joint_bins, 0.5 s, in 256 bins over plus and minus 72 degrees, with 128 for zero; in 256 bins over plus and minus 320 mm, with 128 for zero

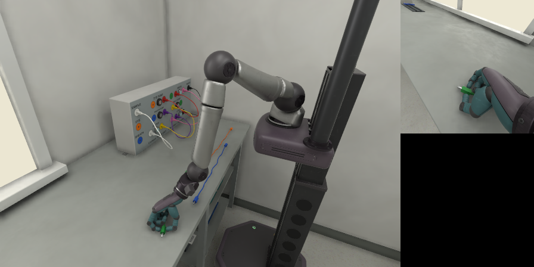R joints -50 70 4 98 0 -32 33, 356 474 836, -19 40 -90, 90 44 1, 8, tips 18 30 106, 18 62 108, 6 44 74, -10 40 66, -21 39 59. Torso joints 818. Base. Camera 74 862 1455, 34 -82 -45, -92 -40 4

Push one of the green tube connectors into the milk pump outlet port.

128 128 128 128 128 128 128 0 129 138 122 130 119 121 128 128 127 128 128 127 128 128 127 128 128 128 128
